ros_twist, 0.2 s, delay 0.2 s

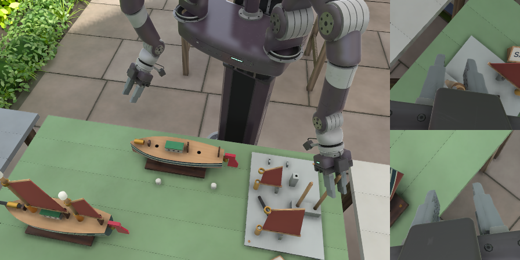R 360 -272 166, 59 -17 -79, -27 -96 0, 47. L 315 535 200, 37 53 -76, 82 -57 -1, 27. Base. Camera 897 430 1028, -50 -36 -79, -58 81 0

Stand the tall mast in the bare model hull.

right_twist: {linear: {x: 0.000, y: 0.000, z: 0.000}, angular: {x: 0.00, y: 0.00, z: 0.00}}
right_gripper: {position: 0.047}
left_twist: {linear: {x: 0.000, y: -0.001, z: 0.021}, angular: {x: 0.00, y: 0.00, z: 0.00}}
left_gripper: {position: 0.000}
cmd_vel: {linear: {x: 0.000, y: 0.000}, angular: {z: 0.00}}
